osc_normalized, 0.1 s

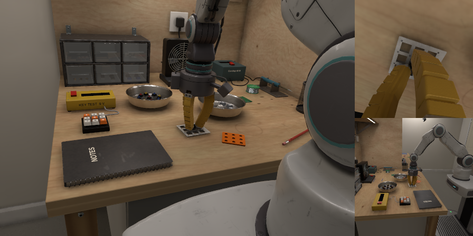R 499 -43 16, 0 0 -100, 64 -76 0, 10. Camera -53 231 316, 84 -35 -42, -35 -93 7

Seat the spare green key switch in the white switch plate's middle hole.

[0.004, 0.007, 0.000, 0.000, 0.000, 0.000, 0.84]
